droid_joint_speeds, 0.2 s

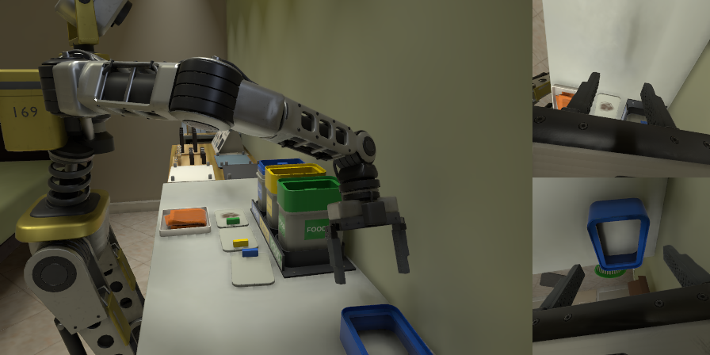R joints 91 50 -114 71 -105 78 -65, 518 -454 131, 1 -42 -91, 100 2 0, 110. L joints 86 78 -79 102 91 -97 -69, 399 413 252, 0 0 -100, 100 -5 0, 58. Torso joints 453. Base. Camera 194 -959 457, 25 93 -27, 96 -26 0

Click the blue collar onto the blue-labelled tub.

[-0.32, -0.12, -0.01, -0.72, 0.04, -0.16, 0.05, 0.00, 0.00, 0.00, 0.00, 0.01, 0.00, 0.00, 0.00, 0.47, 0.000, 0.000, 0.000, 0.00]
